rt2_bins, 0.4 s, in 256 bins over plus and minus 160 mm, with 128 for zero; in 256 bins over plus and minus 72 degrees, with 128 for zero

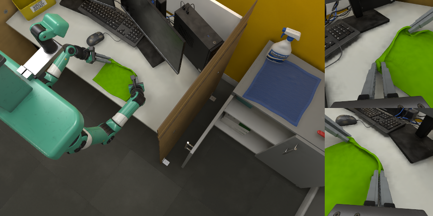R 465 -98 764, 52 55 -66, 73 -69 0, 3. L 465 100 763, 52 -55 -66, -72 -69 0, 13. Base. Camera 25 -615 2313, 24 18 -95, 60 -80 0

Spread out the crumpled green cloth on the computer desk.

0 130 128 127 128 128 128 160 129 128 128 128 128 128 160 128 128 128
